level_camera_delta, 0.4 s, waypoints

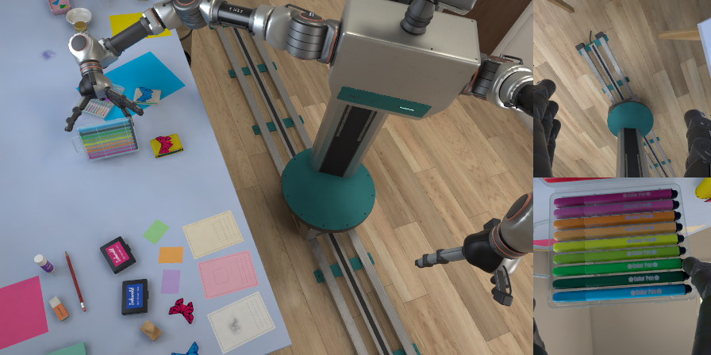R -350 982 733, 32 34 -88, 94 0 35, 126, tips 0 -95 133, 23 68 148, 0 102 130, -23 101 130. L 466 747 258, 0 100 0, -98 0 19, 126, tips 0 76 145, 23 -74 147, 0 -74 147, -23 -74 147. Base. Camera 1115, 10 86 51, 99 -11 0

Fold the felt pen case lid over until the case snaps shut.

R498503508513500504499t500500500i500501500m500502498r500502498 L500500500 B500500500
